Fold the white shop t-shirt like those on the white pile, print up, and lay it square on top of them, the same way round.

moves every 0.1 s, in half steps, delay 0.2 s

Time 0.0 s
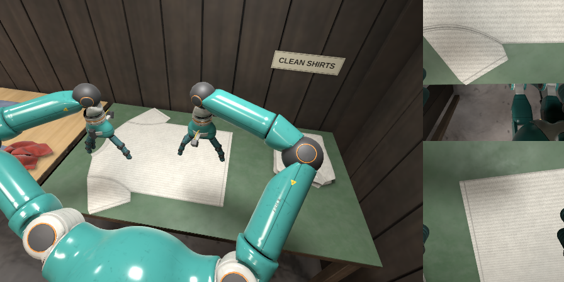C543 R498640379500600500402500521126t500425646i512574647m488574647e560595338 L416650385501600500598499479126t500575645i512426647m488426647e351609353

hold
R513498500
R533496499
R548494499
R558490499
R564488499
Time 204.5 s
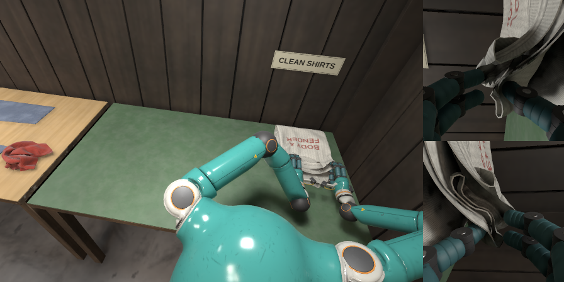C543 R651690410515507599501400507017t500484645i512518647m488517647e674635307 L604690417515507599499600493017t500517645i512483646m488483646e553628380

R496498473t500493500i500504500m500505500 L496498473
R496502473 L498502472
R496500473i500504500 L496500473499500502500e510492479
R495500472t500497500 L496500473e509484476
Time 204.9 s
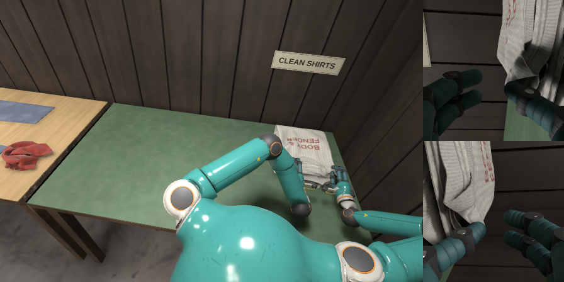C543 R650690404515507599501400507021t500481645i512520647m488519647e675634303 L603690411515507599499600493026t500522645i512479646m488479646e555627377

R496498473 L496498473497500500500e509484476
R495498475497500500500 L496500473
R497498476 L497498476
R497500476 L495500478497500500500
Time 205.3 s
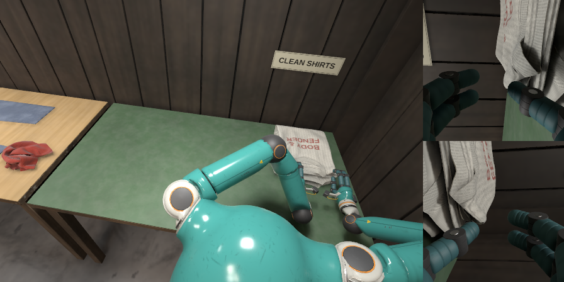C543 R649690399515507599501400507028t500477645i512522647m488522647e676634300 L603690406515508599498600492028t500523645i512478646m488478646e557625373

R497498479499500502500 L497498479e504490485
R495498481497500500500 L497498479497500500500e508484475
R497498482497500500500 L497498482e507484477
R499498489 L499498489
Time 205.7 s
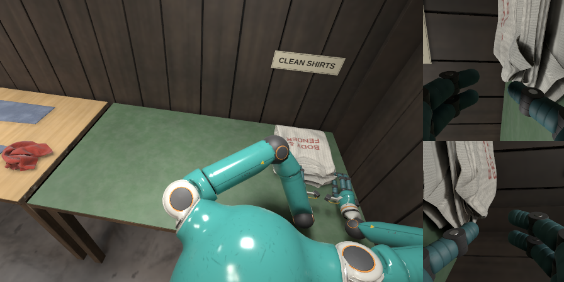C543 R648690393515510598502400509029t500476645i512522647m488522647e676633294 L602690400515510598498600490028t500523645i512478646m488477646e558623369

hold
hold
hold
R500492503496500499500t500496500i500504500m500504500 L497492503496500499500t500506500i500495500m500495500
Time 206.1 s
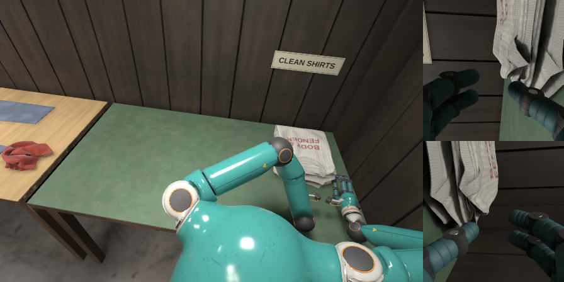C543 R648689391515510598502401510029t500476645i512522647m488522647e676633292 L602689398515510598498599490028t500523645i512478646m488477646e559622367

R500484506491500498500t500487500i500512500m500513500 L496484505493500499500t500514500i500486500m500487500
R500478506488500498500t500480500i500520500m500521500 L493478505491500498500t500521500i500478500m500479500
R499480507488500498500t500475500i500526500m500526500 L493478505490498497500t500526500i500474500m500474500
R501478508488500498500t500473500i500528500m500528500 L492478506490498497500t500527500i500472500m500472500
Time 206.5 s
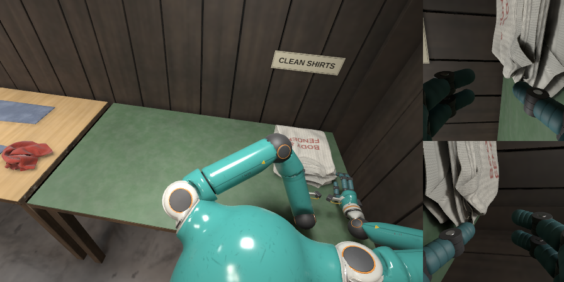C543 R648687392515514598501401515042t500470646i512529647m488529647e676631291 L601687399515514598499599486043t500531645i512471647m488471646e558619368

R499478507488498498500t500473500i500526500m500526500 L494478508490500497500t500529500i500471500m500473500
R498476506487498497500t500476500i500525499m500525499 L492478506488498495500t500521501m500479501
R498476506484498497500t500485500i500517499m500517499 L491476508488498495500i500486500m500487500
R498474506484498497500i500510499 L491474508488498495500t500506500i500492499m500491499
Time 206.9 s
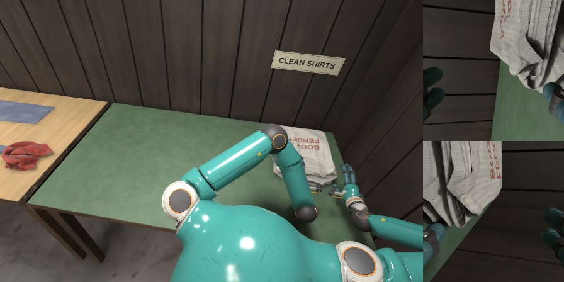C543 R648682394515524596499403525113t500434646i512564647m488564647e675627285 L599682400515522596502597477116t500568646i512434647m488435647e552612373

R495474506485498496500t500496499 L489474509488498493500t500505499
R496474505484498494500 L488474508488496493500t500503499
R495474506484496494500 L488474508488496493500m500499500
R493472505482494493500 L489472509486496491500
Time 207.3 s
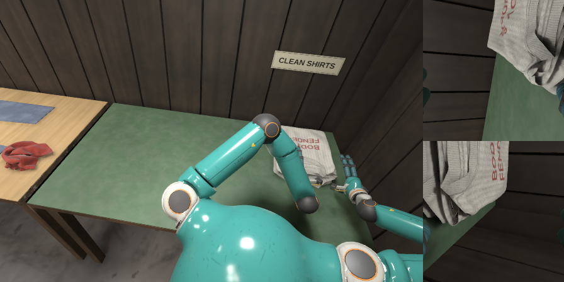C543 R647677395515534593495406535126t500426646i512574646m488574646e674625283 L597677402515529595507595469126t500574646i512426647m488427646e547607376

R495470503482496493500 L487472512486496491500
R495470503481496495500 L485472511488496490500
R492470504480496493500 L485472511486494488500
R489470504479494490500 L483470511485494487500
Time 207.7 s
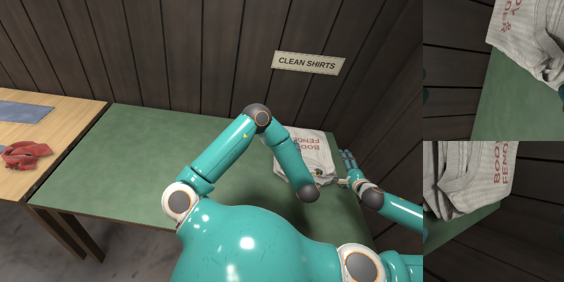C543 R646670396513546588489413548126t500424645i512574646m488574646e673622281 L594670404514538591515590460126t500575645i512426646m488426647e538600382

R487468502479492490500 L481468513486494486500
R486466501476490491500 L480468514484492484500
R483466499475488489500 L477470515483488483500
R480464499473486488500 L476468516484486481500
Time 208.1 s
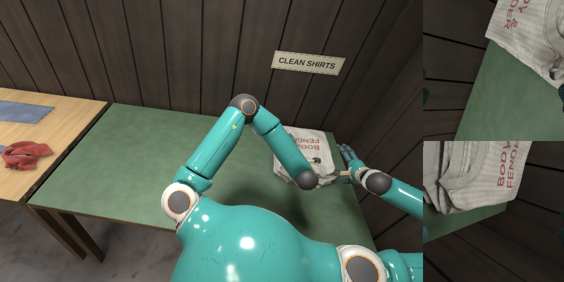C543 R643664396513557581481421558126t500424645i512574646m488574646e672620283 L591665406514546588525584452126t500575645i512426646m488426647e531596386

R477464496472484487500 L473468516483486480500
R475464495472482487500 L472468518483486480500
R474464497472480487500e490474536 L473470516483484480500
R474464497473480488500e491478539 L475470518481482479500
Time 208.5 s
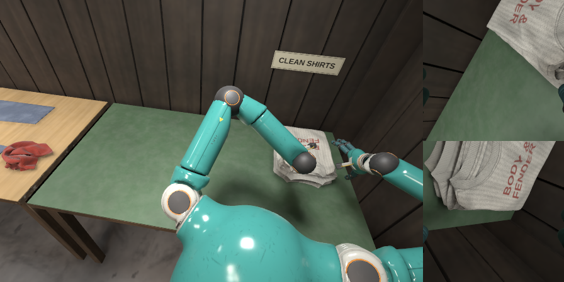C543 R638655395510573568465439571126t500424645i512574646m488574646e670612290 L584657410513556582544571445126t500575645i512426646m488426647e516592392

R475466495473480488500e490478536 L475470518482482477500
R477468493476478488500e488482539 L475472518484482479500
R475470495478478489500 L476472516486482480500
R480472496479478490500 L480474514487482481500
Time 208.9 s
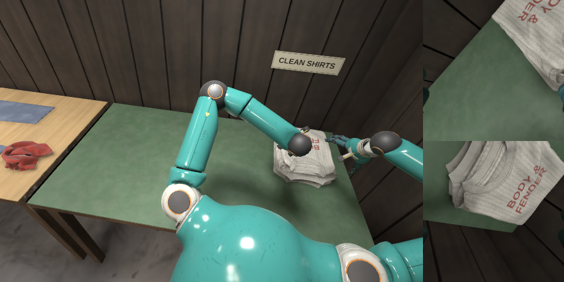C543 R632648393508584554448457574126t500424645i512574646m488574646e668608298 L579651414512565575562555444126t500575645i512426646m488426647e505591395

R483474496479478490500 L483476514487484484500e470506511
R484476494481478492500 L486480514489484485500e475516518
R485478496485478493500 L486480514490482484500e478512513
R488480495487478494500e494498526 L486482514492482485500e481506507
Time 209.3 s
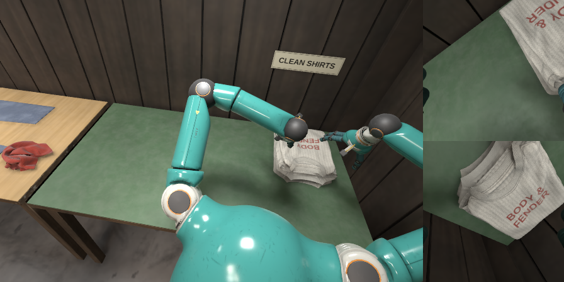C543 R628643392506591541433473569126t500424645i512574646m488574646e665603305 L575645417511570570575540448126t500575645i512426646m488426647e498593398

R488482495484478494500 L488480511490484487500
R490484497483480496500 L490482512490484487500
R490482497485478496500 L490484512490484487500
R488484495485478496500 L488484511490486487500
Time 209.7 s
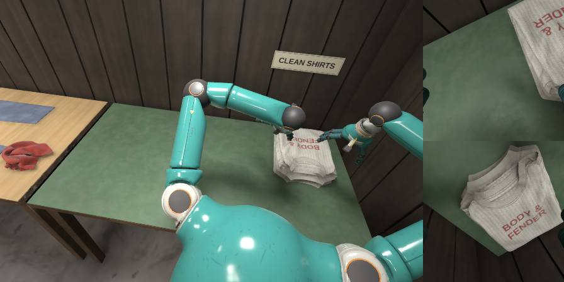C543 R626639391504594533423482561126t500424645i512574646m488574646e663603309 L572642419510574567584529455126t500575645i512426646m488426647e495593399

R491486495484478497500 L488484511492486488500
R491486495484478497500 L491486511491486489500
R493486496486478498500 L494488510491486489500
R490488497486480498500 L492488509492486491500
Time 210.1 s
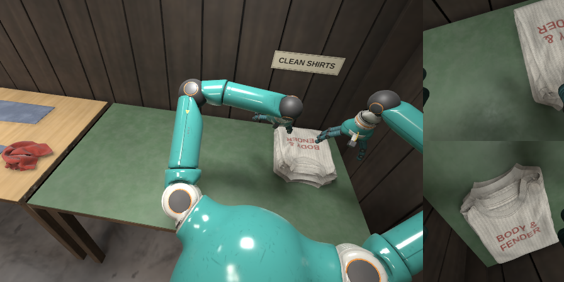C543 R623635389502598521412492547126t500424645i512574646m488574646e660600315 L570638422510578562592517464126t500575645i512426646m488426647e491594399

R493490496486480498500 L492488509492486491500
R493490496488480498500 L494490510494486492500
R494492495488480498500 L495492509494486492500
R494492495487480500500 L496492507494488492500
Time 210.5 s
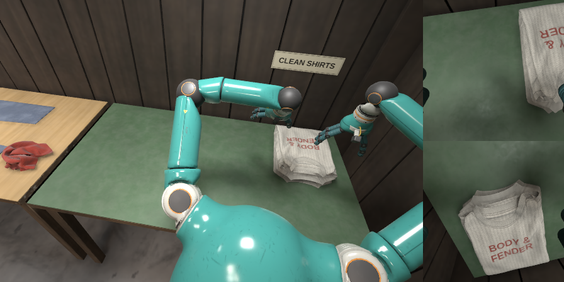C543 R622633388501599512406497535126t500424645i512574646m488574646e658599319 L568636424509581559596509472126t500575645i512426646m488426647e490594399

R495494496489482501500e485486511 L496492507494488492500
R494494498490482499500 L496492507492490494500
R495494496492484501500 L498492506494490495500
R497498497494490500500 L497496503498494496500
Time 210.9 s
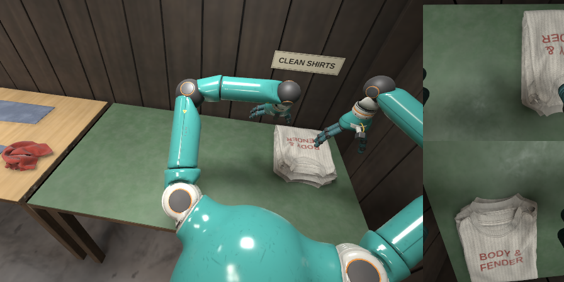C543 R620631387500600503402499521126t500424645i512574646m488574646e655598322 L567634426508583555598502481126t500575645i512426646m488426647e489594400

hold
L500500500
hold
hold
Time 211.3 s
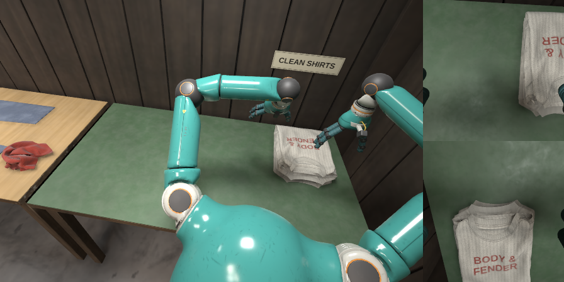C543 R620631386500600500401500515126t500424645i512574646m488574646e654597324 L567633426508584554599500485126t500575645i512426646m488426647e489594400

hold
hold
hold
hold
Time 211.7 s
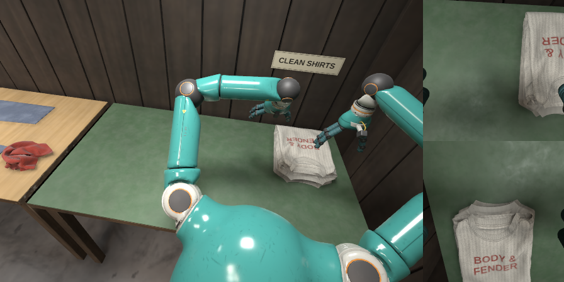C543 R620631386500600500401500515126t500424645i512574646m488574646e654597324 L567633426508584554599500485126t500575645i512426646m488426647e489594400

hold
hold
hold
hold
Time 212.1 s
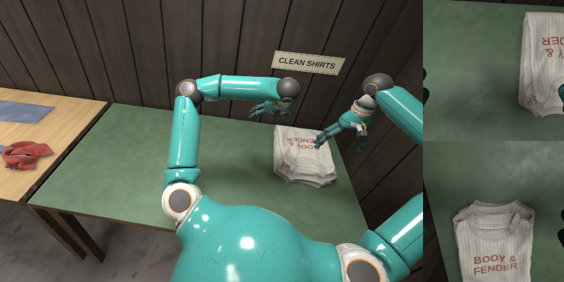C543 R620631386500600500401500515126t500424645i512574646m488574646e654597324 L567633426508584554599500485126t500575645i512426646m488426647e489594400

done
